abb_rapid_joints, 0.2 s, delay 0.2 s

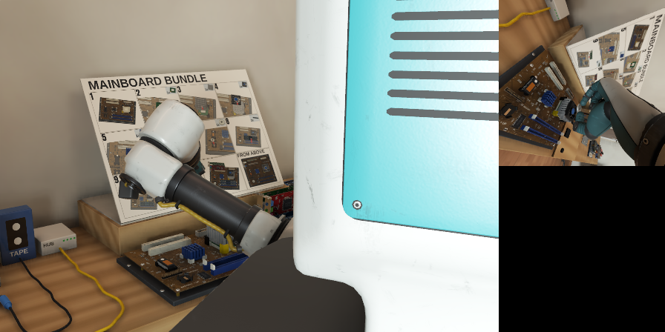R joints 12 15 104 -32 -91 8, 424 -445 125, -28 -55 -79, 88 -48 2, 8, tips 17 28 106, 18 57 109, 6 44 68, -10 42 60, -21 40 54. Torso joints 383. Base. Camera -20 337 432, 39 -88 -26, -91 -41 1
MoveAbsJ [12.4,14.6,103.7,-32.3,-91.4,8.1], vmax, fine, tool0;
g_MoveTo 7.6;
Set_thumb [16.9,28.0,106.4];
Set_index [18.3,57.2,108.9];
Set_middle [6.3,44.0,67.6];
Set_ring [-9.8,41.6,60.3];
Set_little [-21.2,40.4,54.3];
Set_torso [383.0];
Set_base [0.0,0.0,0.0];

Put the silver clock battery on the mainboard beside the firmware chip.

MoveAbsJ [11.6,16.3,103.9,-30.5,-91.2,9.0], vmax, fine, tool0;
g_MoveTo 3.6;
Set_thumb [17.2,30.3,105.6];
Set_index [19.0,51.4,106.1];
Set_middle [6.3,44.1,67.9];
Set_ring [-9.9,41.6,60.6];
Set_little [-20.8,40.4,54.2];
Set_base [10.2,23.4,2.4];
